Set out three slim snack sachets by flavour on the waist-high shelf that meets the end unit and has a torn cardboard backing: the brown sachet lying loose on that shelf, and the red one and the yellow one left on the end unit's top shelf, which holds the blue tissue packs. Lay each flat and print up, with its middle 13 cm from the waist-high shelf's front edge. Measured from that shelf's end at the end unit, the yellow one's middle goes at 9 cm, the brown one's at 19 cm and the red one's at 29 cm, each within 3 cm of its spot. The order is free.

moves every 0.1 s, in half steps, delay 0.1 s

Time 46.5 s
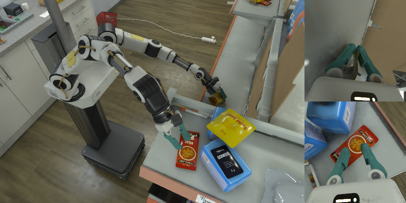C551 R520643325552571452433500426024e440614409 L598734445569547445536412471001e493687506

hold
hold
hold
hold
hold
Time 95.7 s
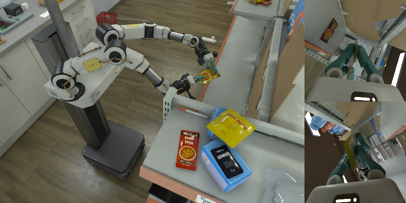C551 R560689445589499545484593533001e456635431 L576689452542537417517407467001e488676537

hold
hold
hold
hold
hold
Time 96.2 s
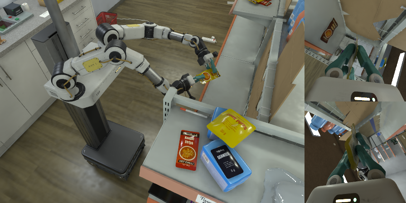C551 R560689445589499545484593533001e456635431 L576689452542537417517407467001e488676537

hold
hold
hold
hold
hold
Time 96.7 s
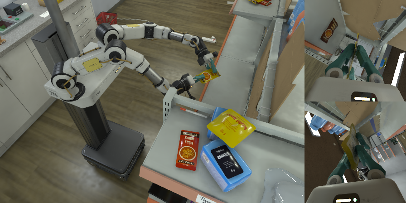C551 R560689445589499545484593533001e456635431 L576689452542537417517407467001e488676537

hold
hold
hold
hold
hold
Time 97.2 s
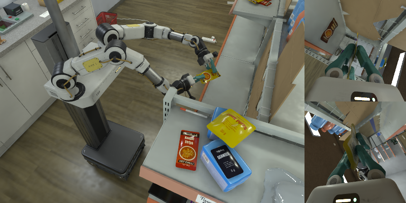C551 R560689445589499545484593533001e456635431 L575689452542537417517407467001e488676537

hold
hold
hold
hold
hold
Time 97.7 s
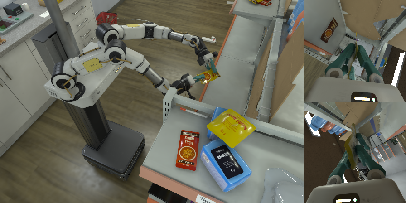C551 R560689445589499545484593533001e456636431 L575689452542537417517407467001e488676537

hold
hold
hold
hold
hold
hold
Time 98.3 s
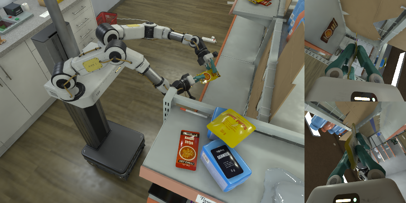C551 R560689445589499545484593533001e456635431 L576689452542537417517407467001e488676537

hold
hold
hold
hold
hold
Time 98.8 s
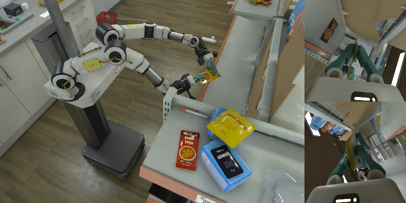C551 R560689445589499545484593533001e456635431 L576689452542537417517407467001e488676537

hold
hold
hold
hold
hold
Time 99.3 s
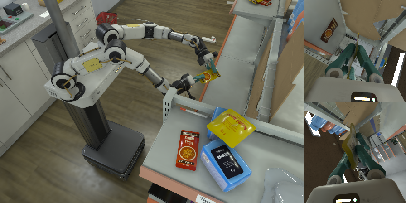C551 R560688445589499545484593533001e456635431 L576689452542537417517407467001e488676537

hold
hold
hold
hold
hold
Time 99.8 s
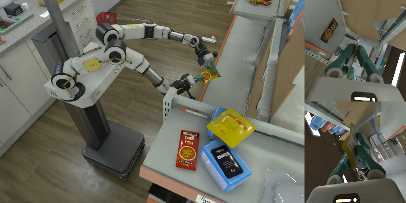C551 R560689445589499545484593533001e456635431 L576689452542537417517407467001e488676537

hold
hold
hold
hold
hold
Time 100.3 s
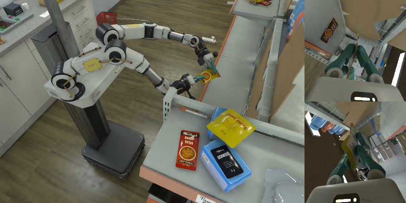C551 R560689445589499545484593533001e456635431 L576689452542537417517407467001e488676537

hold
hold
hold
hold
hold
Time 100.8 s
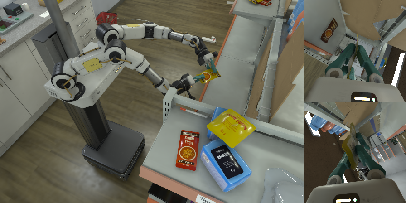C551 R560689445589499545484593533001e456635431 L576689452542537417517407467001e488676537

hold
hold
hold
hold
hold
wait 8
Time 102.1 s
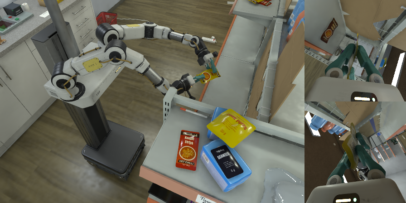C551 R560689445589499545484593533001e456635431 L576689452542537417517407467001e488676537

hold
hold
hold
hold
hold
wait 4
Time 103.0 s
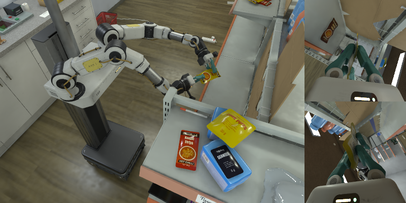C551 R560689445589499545484593533001e456635431 L576689452542537417517407467001e488676537

hold
hold
hold
R502484497
R509470494499500497500
R519458493501502494500
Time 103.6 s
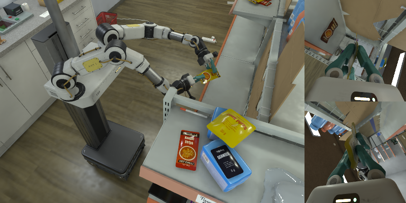C551 R560688445589499545484593534001e456635431 L576689452542537417517407467001e488676537

R526454495503502492500
R536460503505504491500
R540466508505504491500
R541478514504504493500
R537488513503502495500
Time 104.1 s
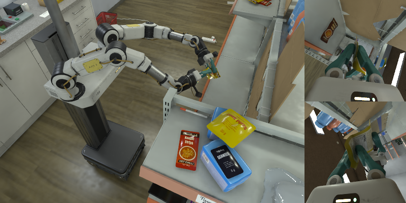C551 R568679446590493544490593536001e457637430 L576689452542537417517407467001e488676537

R528494512502502497500
R516498508
R506498506
hold
hold
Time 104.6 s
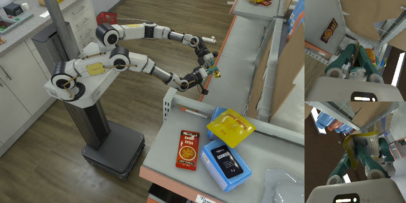C551 R575678448590490542492592537001e459644430 L576689452542537417517407467001e488676537

R497498498
hold
hold
hold
hold
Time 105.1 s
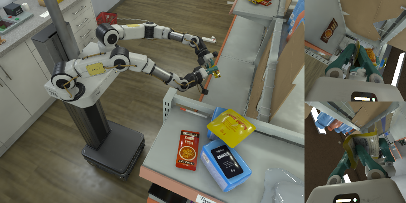C551 R575678449590490542492592537001e459645430 L576689452542537417517407467001e488676537

hold
hold
hold
hold
hold
hold
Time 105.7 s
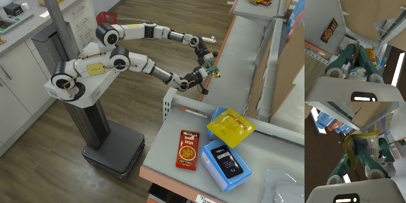C551 R575678449590490542492592537001e459645430 L576689452542537417517407467001e488676537

hold
hold
hold
hold
hold
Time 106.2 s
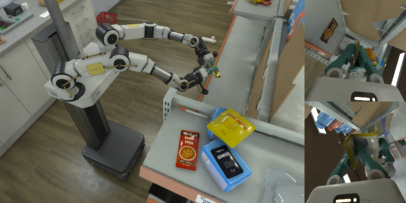C551 R575678449590490542492592537001e459645430 L576689452542537417517407467001e488676537

hold
hold
hold
hold
hold
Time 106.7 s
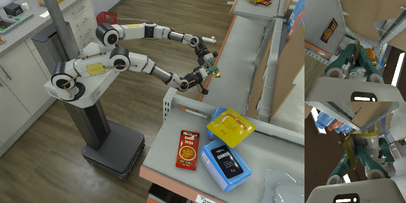C551 R575678449590490542492592537001e459645430 L576689452542537417517407467001e488676537

hold
hold
hold
hold
hold
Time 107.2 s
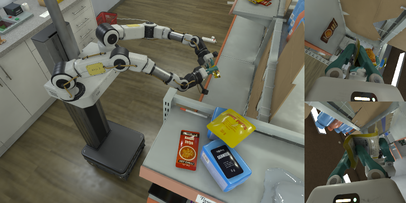C551 R575678449590490542492592537001e459645430 L576689452542537417517407467001e488676537

hold
hold
hold
hold
hold
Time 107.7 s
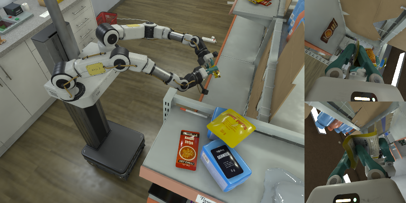C551 R575678449590490542492592537001e459645430 L576689452542537417517407467001e488676537

hold
hold
hold
hold
hold
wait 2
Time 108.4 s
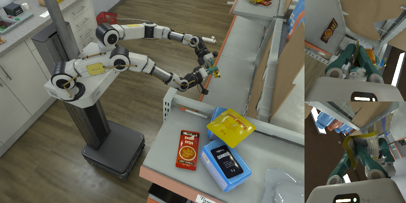C551 R575678449590490542492592537001e459645430 L576689452542537417517407467001e488676537

hold
hold
hold
hold
hold
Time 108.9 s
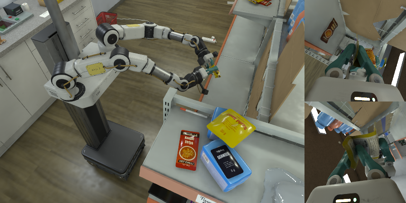C551 R575678449590490542492592537001e459645430 L576689452542537417517407467001e488676537

hold
hold
hold
hold
hold
